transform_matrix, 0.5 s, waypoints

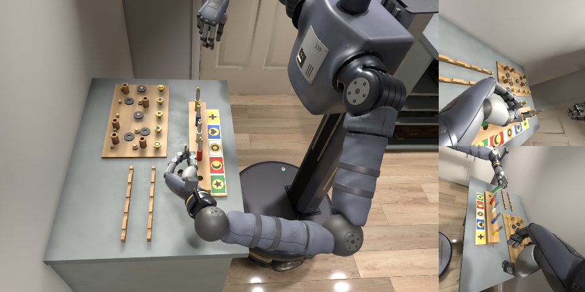R 348 -207 227, 0 0 -100, 69 73 0, 35, tips 15 22 124, 24 72 125, 6 72 125, -10 40 67, -21 39 60. L 493 182 148, -39 -92 -9, -87 33 36, 6, tips 15 -34 125, 24 -54 126, 7 -56 125, -10 -43 56, -22 -41 51. Base. Camera 571 695 829, -19 -61 -77, -98 21 8
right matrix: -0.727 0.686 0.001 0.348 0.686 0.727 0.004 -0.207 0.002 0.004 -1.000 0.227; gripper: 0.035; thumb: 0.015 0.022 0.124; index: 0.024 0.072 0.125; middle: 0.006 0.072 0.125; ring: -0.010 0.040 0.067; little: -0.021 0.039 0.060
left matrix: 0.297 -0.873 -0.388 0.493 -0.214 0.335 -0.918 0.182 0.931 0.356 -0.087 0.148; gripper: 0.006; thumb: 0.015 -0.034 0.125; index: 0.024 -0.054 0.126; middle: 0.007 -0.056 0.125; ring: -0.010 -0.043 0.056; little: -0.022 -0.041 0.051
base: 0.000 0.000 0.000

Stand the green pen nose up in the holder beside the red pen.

right matrix: -0.727 0.686 0.001 0.348 0.686 0.727 0.004 -0.208 0.002 0.004 -1.000 0.227; gripper: 0.036; ring: -0.010 0.040 0.066
left matrix: 0.089 -0.881 -0.465 0.458 0.034 0.469 -0.883 0.186 0.995 0.063 0.071 0.143; gripper: 0.000; thumb: 0.019 -0.056 0.117; index: 0.021 -0.042 0.121; middle: 0.006 -0.047 0.121; ring: -0.010 -0.042 0.056; little: -0.021 -0.041 0.052
